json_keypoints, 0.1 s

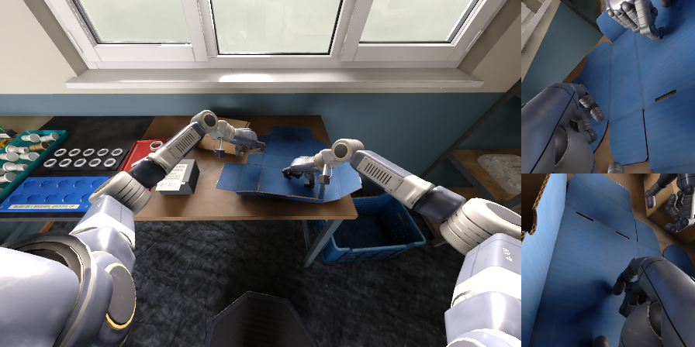R 555 -49 1, 0 0 -100, 32 95 0, 34, tips 15 12 109, 15 79 109, 6 44 74, -10 40 67, -21 39 60. L 646 146 38, 25 -9 -96, -32 93 -17, 34, tips 15 -13 110, 15 -80 110, 6 -44 74, -10 -40 66, -21 -39 60. Base. Head 10 50. Camera 105 13 574, 63 11 -77, 17 -99 0
{"right": {"points": [555.2, -49.8, 121.4, 546.8, -75.0, 1.3, 564.2, -23.8, 1.5], "thumb": [15.2, 12.5, 108.5], "index": [15.5, 79.3, 109.5], "middle": [6.1, 43.6, 74.2], "ring": [-10.1, 40.3, 66.5], "little": [-21.4, 39.2, 59.6]}, "left": {"points": [615.9, 156.9, 153.4, 637.5, 170.7, 33.1, 654.9, 120.9, 42.5], "thumb": [15.2, -13.3, 109.5], "index": [15.4, -80.1, 110.3], "middle": [6.1, -43.6, 74.2], "ring": [-10.1, -40.2, 66.2], "little": [-21.4, -38.9, 59.8]}, "base": [0.0, 0.0, 0.000], "head": [0.173, 0.874]}

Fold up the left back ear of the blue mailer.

{"right": {"points": [555.9, -51.1, 105.8, 546.5, -77.3, -14.0, 563.9, -25.7, -14.3], "thumb": [15.3, 13.1, 111.1], "index": [13.5, 81.8, 113.5], "middle": [6.1, 43.6, 74.3], "ring": [-10.2, 40.4, 65.7], "little": [-21.1, 39.2, 59.7]}, "left": {"points": [617.8, 156.6, 150.5, 639.1, 170.6, 30.2, 656.6, 120.4, 39.6], "thumb": [15.5, -13.0, 109.8], "index": [14.9, -80.6, 110.4], "middle": [6.1, -43.6, 74.3], "ring": [-10.2, -40.3, 66.3], "little": [-21.1, -38.9, 59.8]}, "base": [0.0, 0.1, 0.000], "head": [0.171, 0.874]}
